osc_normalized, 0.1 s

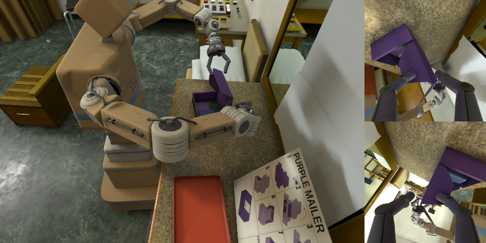R 529 -167 182, 12 84 -53, -92 -11 -38, 44, tips 0 -31 146, 0 30 146. L 511 85 183, 9 -81 -58, 91 -17 37, 40, tips 0 29 146, 0 -28 147. Base. Camera 276 -771 785, 4 66 -75, 100 -6 0

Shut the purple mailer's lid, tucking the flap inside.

[-0.012, 0.020, 0.001, -0.011, 0.005, 0.046, 0.30, 0.000, 0.000, 0.000, 0.000, 0.000, 0.000, -0.004, -0.014, 0.002, 0.000, 0.000, 0.000, 0.37, 0.000, 0.000, 0.000, 0.000, 0.000, 0.000, 0.000, 0.000, 0.000]
